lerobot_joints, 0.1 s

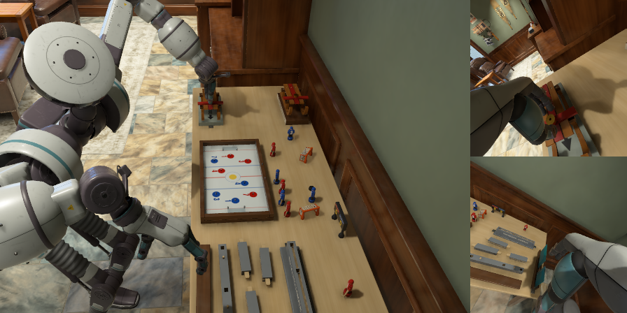R joints 55 108 -1 131 93 -67 42, 542 -400 367, 0 0 -100, 100 0 0, 119, tips 21 -14 152, 30 130 154, 6 130 155. L joints 39 126 -47 120 -107 64 -46, 377 751 114, 0 0 -100, 31 -95 0, 32, tips 22 -32 153, 34 -84 155, 9 -84 155. Torso joints 361. Base. Camera 766 -932 1127, -12 77 -63, 99 16 2
{"right_j1.pos": 54.8, "right_j2.pos": 107.7, "right_j3.pos": -1.1, "right_j4.pos": 130.8, "right_j5.pos": 93.1, "right_j6.pos": -66.8, "right_j7.pos": 42.3, "right_grip.pos": 100, "right_thumb_x.pos": 21.3, "right_thumb_y.pos": -13.6, "right_thumb_z.pos": 151.9, "right_index_x.pos": 29.9, "right_index_y.pos": 129.6, "right_index_z.pos": 153.6, "right_middle_x.pos": 5.8, "right_middle_y.pos": 130.3, "right_middle_z.pos": 154.5, "left_j1.pos": 39.5, "left_j2.pos": 126.2, "left_j3.pos": -47.0, "left_j4.pos": 119.8, "left_j5.pos": -106.7, "left_j6.pos": 64.0, "left_j7.pos": -46.1, "left_grip.pos": 27, "left_thumb_x.pos": 21.6, "left_thumb_y.pos": -31.9, "left_thumb_z.pos": 152.9, "left_index_x.pos": 33.6, "left_index_y.pos": -84.0, "left_index_z.pos": 154.5, "left_middle_x.pos": 9.1, "left_middle_y.pos": -84.4, "left_middle_z.pos": 154.7, "t1.pos": 361.1, "forward.pos": 0.0, "left.pos": 0.0, "turn_left.pos": 0.0}

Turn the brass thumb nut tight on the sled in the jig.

{"right_j1.pos": 54.2, "right_j2.pos": 107.8, "right_j3.pos": -0.6, "right_j4.pos": 130.7, "right_j5.pos": 93.0, "right_j6.pos": -66.7, "right_j7.pos": 42.4, "right_grip.pos": 100, "right_thumb_x.pos": 21.2, "right_thumb_y.pos": -13.5, "right_thumb_z.pos": 151.9, "right_index_x.pos": 30.0, "right_index_y.pos": 129.5, "right_index_z.pos": 153.6, "right_middle_x.pos": 5.7, "right_middle_y.pos": 130.2, "right_middle_z.pos": 154.5, "left_j1.pos": 37.3, "left_j2.pos": 124.2, "left_j3.pos": -43.3, "left_j4.pos": 116.9, "left_j5.pos": -100.4, "left_j6.pos": 70.4, "left_j7.pos": -40.0, "left_grip.pos": 27, "left_thumb_x.pos": 21.7, "left_thumb_y.pos": -31.6, "left_thumb_z.pos": 152.9, "left_index_x.pos": 33.5, "left_index_y.pos": -84.5, "left_index_z.pos": 154.7, "left_middle_x.pos": 9.3, "left_middle_y.pos": -84.5, "left_middle_z.pos": 154.6, "t1.pos": 361.1, "forward.pos": 0.2, "left.pos": 0.1, "turn_left.pos": 0.0}
